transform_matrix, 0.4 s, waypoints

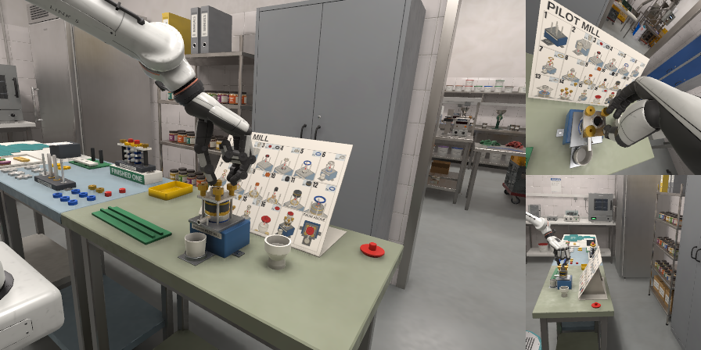R 516 -167 190, -1 -1 -100, 88 -48 0, 28, tips 21 42 176, 34 91 178, 9 91 178, -14 57 94, -31 56 84. Base. Camera 3 -631 371, 80 55 -25, 57 -82 5
matrix: 0.484 0.875 -0.005 0.516 0.875 -0.484 -0.010 -0.167 -0.011 0.000 -1.000 0.190; gripper: 0.028; thumb: 0.021 0.042 0.176; index: 0.034 0.091 0.178; middle: 0.009 0.091 0.178; ring: -0.014 0.057 0.094; little: -0.031 0.056 0.084
base: 0.000 0.000 0.000

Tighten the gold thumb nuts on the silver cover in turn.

matrix: 0.030 1.000 0.001 0.526 1.000 -0.030 0.000 -0.169 0.000 0.001 -1.000 0.190; thumb: 0.021 0.042 0.177; little: -0.030 0.055 0.085
